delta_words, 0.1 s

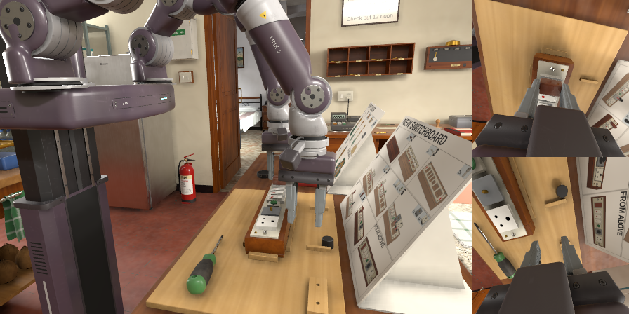R 122 249 521, -2 100 0, 94 1 -34, 39. L 116 257 807, 0 100 -1, 96 0 -27, 39. Base. Camera 363, -1 24 97, 100 3 0

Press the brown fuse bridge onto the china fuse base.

R right 34 down 21 away 32 tipaway 0 L right 7 up 28 away 24 tipaway 0 close 10 B500500500
